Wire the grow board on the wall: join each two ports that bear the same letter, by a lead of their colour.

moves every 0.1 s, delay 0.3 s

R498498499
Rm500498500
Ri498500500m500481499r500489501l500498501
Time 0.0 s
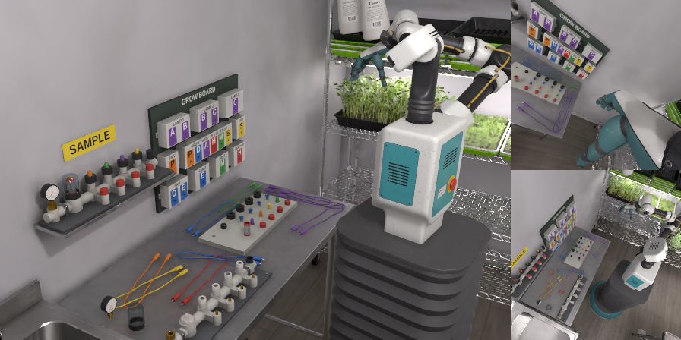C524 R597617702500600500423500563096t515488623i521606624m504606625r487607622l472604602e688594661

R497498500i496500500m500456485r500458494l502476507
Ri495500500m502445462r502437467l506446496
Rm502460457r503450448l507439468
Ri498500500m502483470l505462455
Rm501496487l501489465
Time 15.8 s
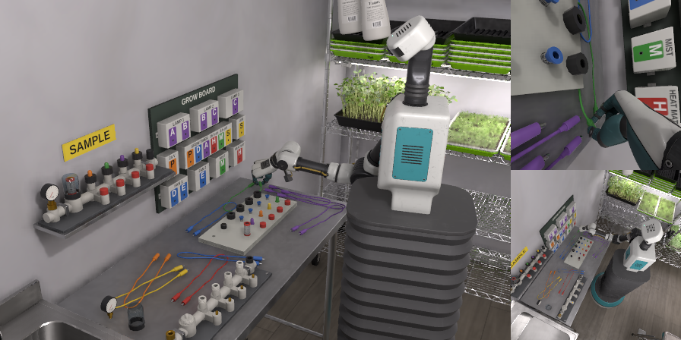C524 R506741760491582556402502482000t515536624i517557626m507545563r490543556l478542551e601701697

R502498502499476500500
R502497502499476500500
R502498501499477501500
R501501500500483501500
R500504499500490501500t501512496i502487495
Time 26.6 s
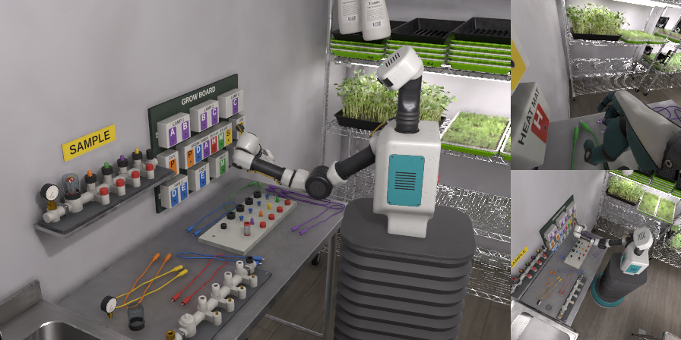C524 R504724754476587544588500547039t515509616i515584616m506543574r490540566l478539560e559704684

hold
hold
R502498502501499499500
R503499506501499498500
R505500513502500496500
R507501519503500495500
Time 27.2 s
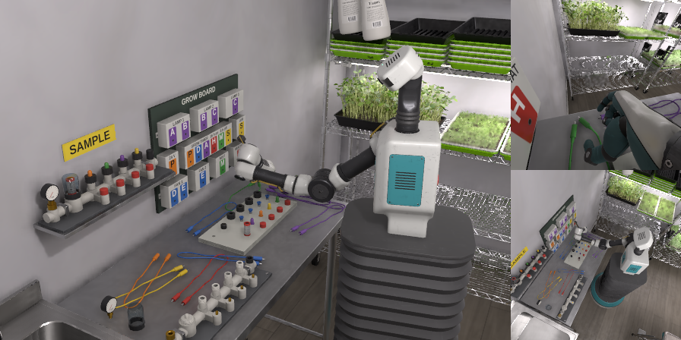C524 R505733755477587544589500546039t515509616i515584616m506543574r490540566l478539560e562707684

R508502523504500494500
R508504523504500493500
R507509519503500494500
R505514514502500496500
R503514507
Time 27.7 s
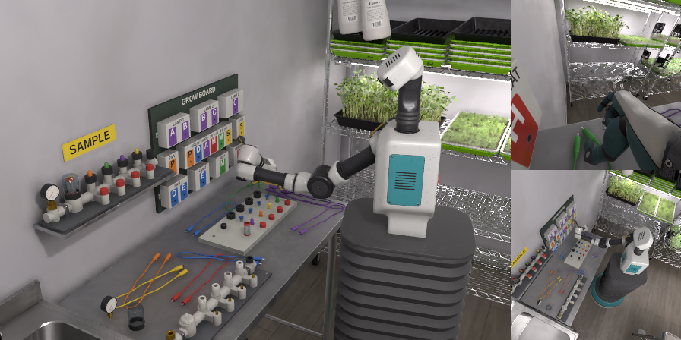C524 R508734764483586548588492547039t515509616i515584616m506543574r490540566l478539560e561705687

R502510501
R501506496
R500504492
R499503491
R498502491
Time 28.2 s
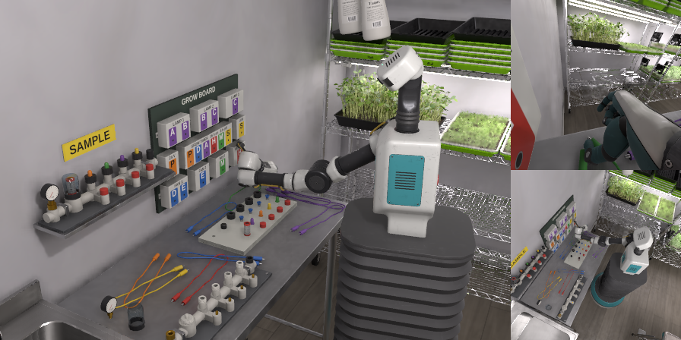C524 R510741771489586550587485546039t515509616i515584616m506543574r490540566l478539560e560702690

R498502491
R498502492t498499500
R496502496t497498500
R494501499t497496500
R492501500t496495500
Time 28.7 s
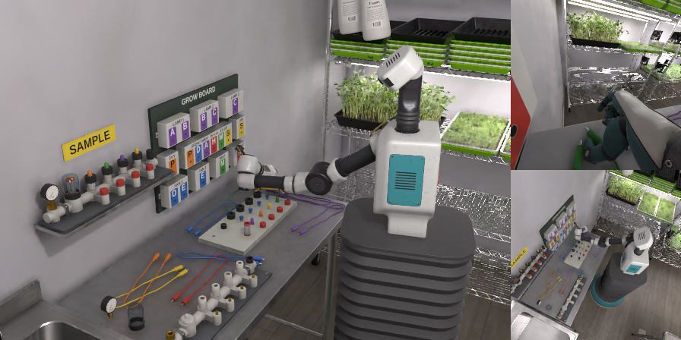C524 R509743767488586550588485546038t517511615i515584616m506543574r490540566l478539560e560703688

R491501500t497494501
R491501501t497493501
R492501501t497493501
R492502501t497493501
R493501500t497493501
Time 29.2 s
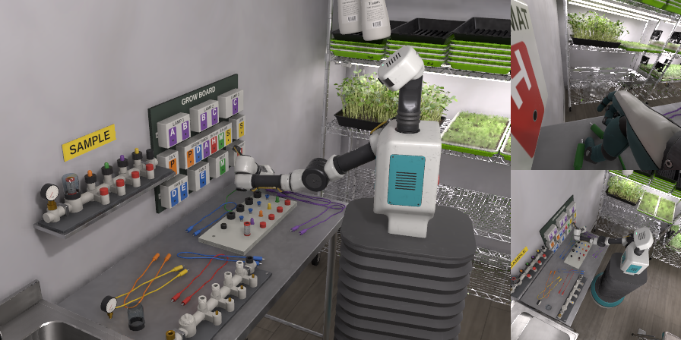C524 R505743767488586550588485546036t516513614i515584616m506543574r490540566l478539560e556698688

R496498499
R499495498t499500497i500495492
R503494495499500502500t501512491i501488491
R507493493498500505500t502514492i501489493
R510495492497500507500t502511495i501490498
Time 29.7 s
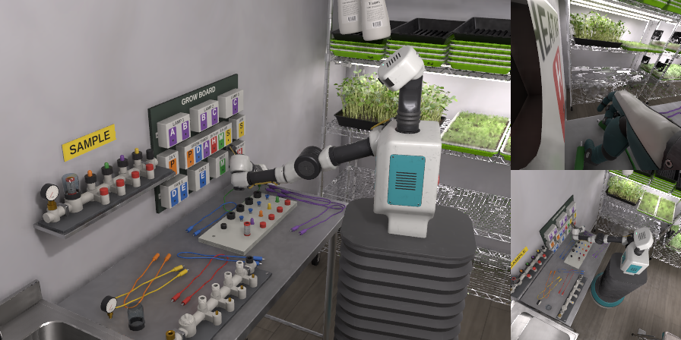C524 R501743768488586550588485546040t515509615i515584616m506543574r490540566l478539560e549688689

R510498491496500508500t501504498
R508503490496500508500
R505503493
Rt500501500i500499500
hold
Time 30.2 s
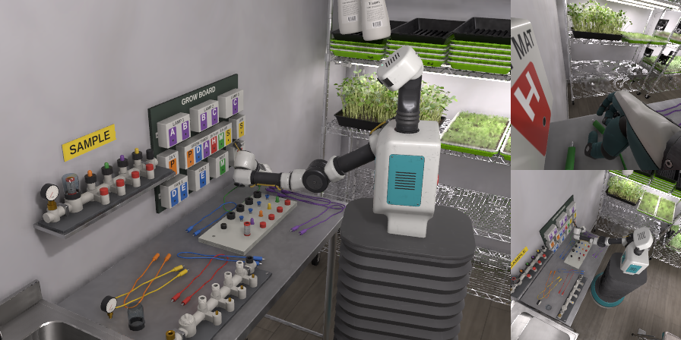C524 R504742765480587546588495547019t516523607i517569608m506543574r490540566l478539560e558701688

Rt501503500
Rt500501499i500498499
Rt500502500i500500499
R501498498t500501500i500501500
R501499498500502500500i500501500
R502501499500505500500
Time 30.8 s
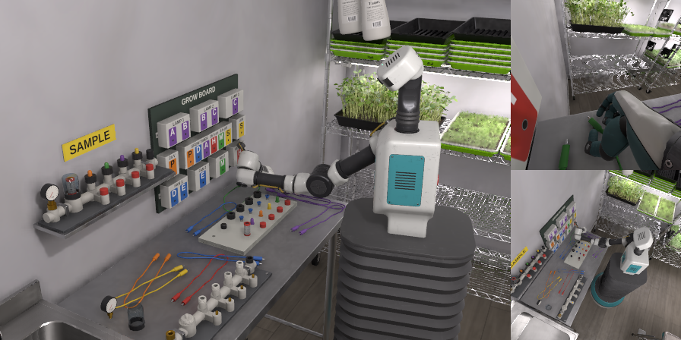C524 R505743763477587544588500547015t517525606i517567607m506543574r490540566l478539560e561704687

R502506500500507500500
R502511499500506500500
R501510499500504500500
R500511498
hold
hold
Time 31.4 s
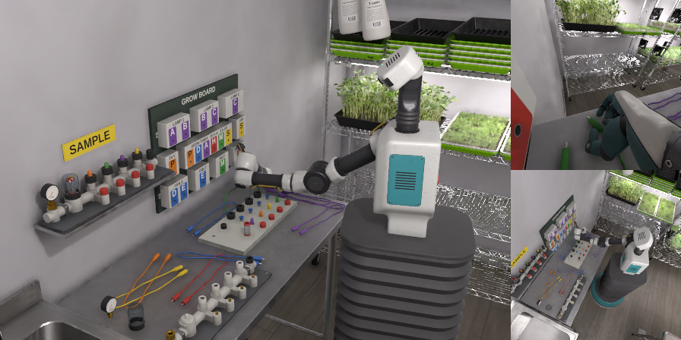C524 R505745764481587546592499539014t517526606i517568607m506543574r490540566l479539559e558701688

hold
R499510498502500502500
Rl499500501
hold
Rt500505500i500496500
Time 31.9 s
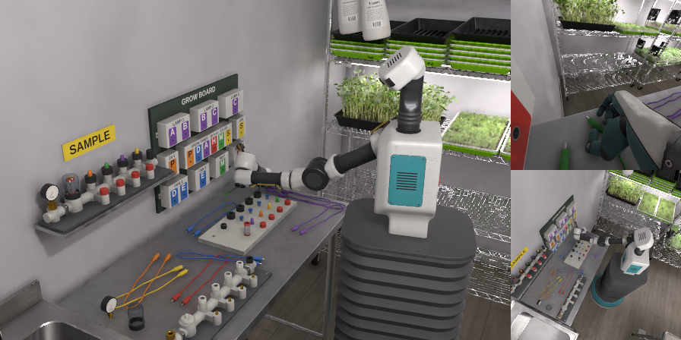C524 R506746764482588544592499538014t517526606i517568607m506543574r490540566l479539559e556698688

hold
Ri500496500
Ri501495500
hold
Rt501502500i501495500
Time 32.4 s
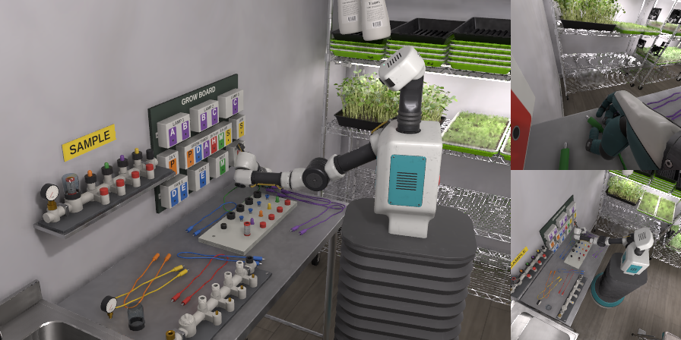C524 R505746764482588544592500539010t517530606i518565607m506543574r490540566l480539559e556699688

Rt500503500i500495500
Rt500503500i500495500
Rt500500499i500499499
Rt501504497i501496497m500500498r500501498l499500499
Rt501509495i502492494m500500497r500500497l500500498
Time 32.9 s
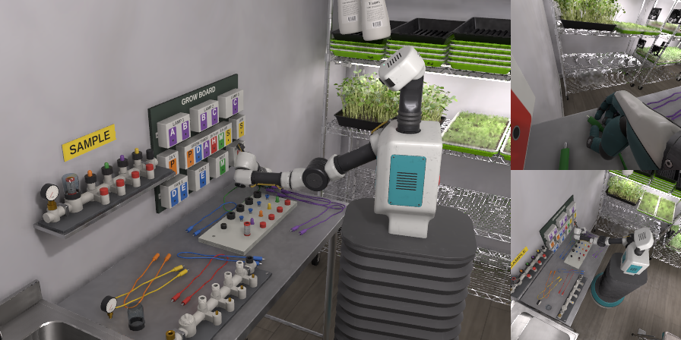C524 R505746764482588544592500539003t517533606i518559608m506543574r490540566l480539559e556699688

Rt501510495i502491495m500500497l500500498
R499509498t501511495i502489495m500500497r500500497l500500498
R500502498m500500497r500500497l500500498
R502495498m500500497l500500498
R502490498i501489494m500500497r499500497l500500498
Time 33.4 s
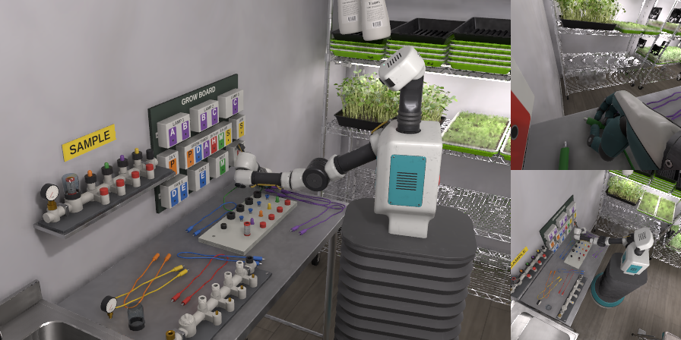C524 R505747764481588544592500539001t518534605i519557606m506543571r491540563l480540557e556699688

R502484498
R506477496t501507497i500493496m500500497r500501497l500500498
R510473494t501503498i500495497m500500497l500501498
R513472493m500500497r500501498
R511473493m500501498l500501499
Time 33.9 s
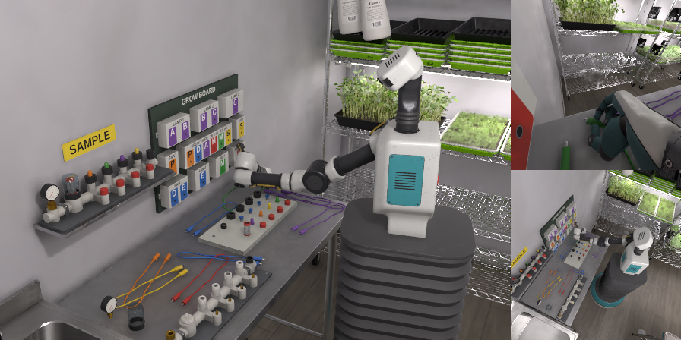C524 R505744763481587546592500538001t517535606i520557608m506544567r490540560l479540554e558701688

R509479494t500504498r499501499l500501499
R506486496m500501499
R503493498r500501499
Rt500503499r500502499
hold
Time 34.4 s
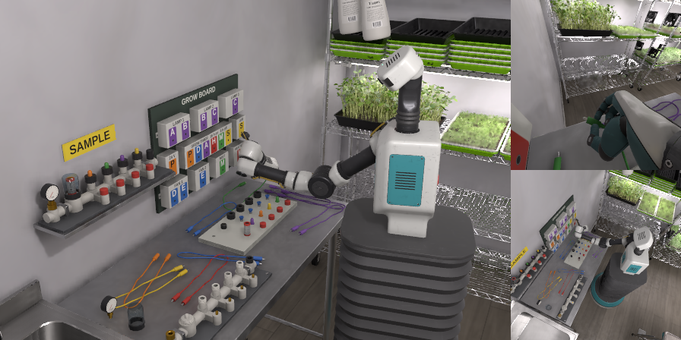C524 R510732761480587546592500538001t518535606i519557608m506544563r490541557l478541552e562706688

hold
R498493496501499500500t501507497i501493496m500500501
R494487492501497501500t501510495i501490493
R487476486502495503500
R483466480503493504500t501511495i502488493
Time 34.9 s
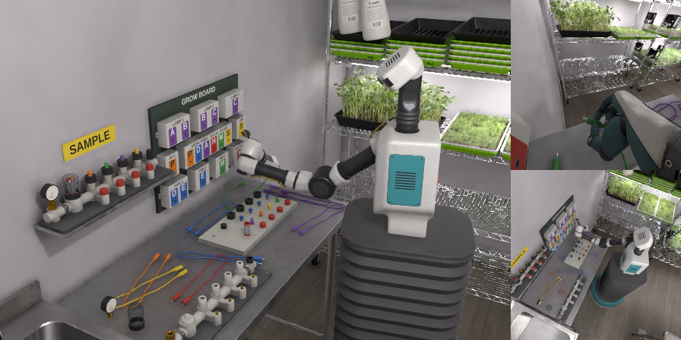C524 R510730760481587546592500538002t518534606i519557608m506545563r490543556l478542551e563706688

R481456473504491505500m500500499
R482450470504490505500
R485445469505490505500t503512493
R488442469505491506500t504513493
R491442472504492506500t505514492i495490493
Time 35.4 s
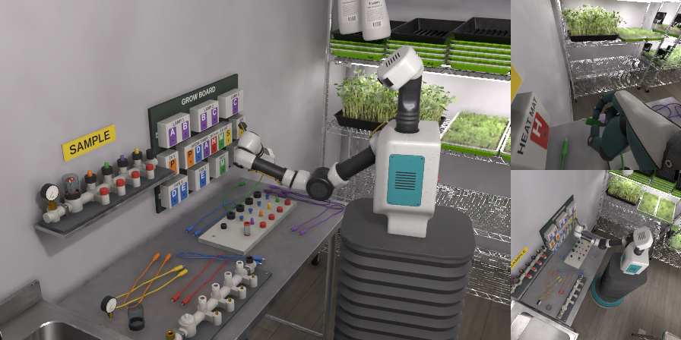C524 R503717753472583547588503548001t517534607i525555608m506545563r490543556l478542551e560706682

R491440475504493506500t505517490i495488491
R489439480504494505500t506519489i498485489
R487437484504495504500t504514493i502487492l500500499
R485436490503496503500t503511494i502489493
R483437494502497503500t502514493i503487492
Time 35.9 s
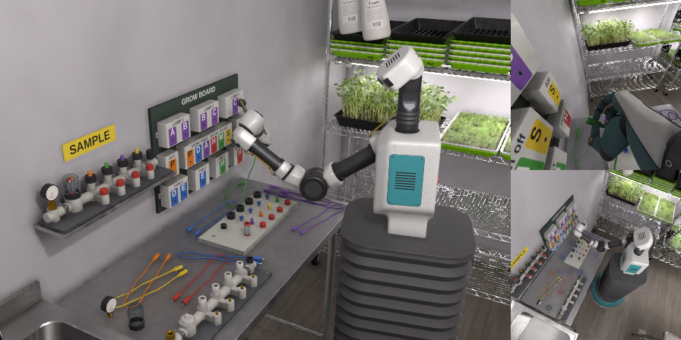C524 R496688738456576548579507561001t517535606i520556608m506545562r490543556l478542551e552700673

R483436497502498502500t502514493i503488492
R485438497502498502500t501512494i502489493
R490442497502498502500
R494450497502498501500t502514493i502487491
R497464497502499501500i498487490
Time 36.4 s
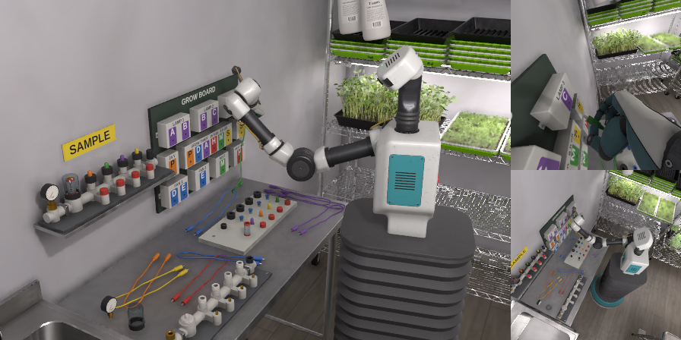C524 R487655734449571548574508566001t519535606i518556608m506545562r490543556l478542550e540679671

R499478498t503512494i498488492
R500489498i501489493
R500495499
hold
hold
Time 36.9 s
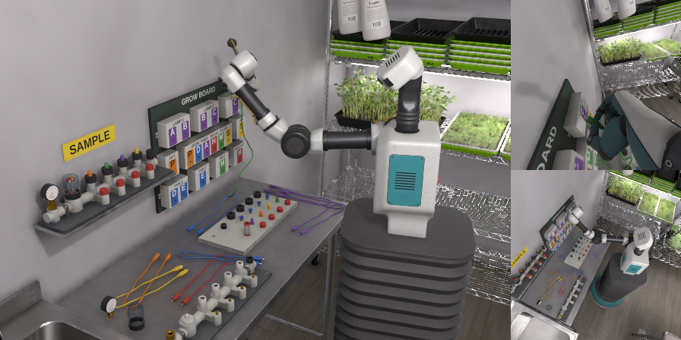C524 R483633733447569549573508568001t519535606i519556608m506545562r490543556l478542550e536661672

hold
B501504500
B504515500
B509531500
B512544500
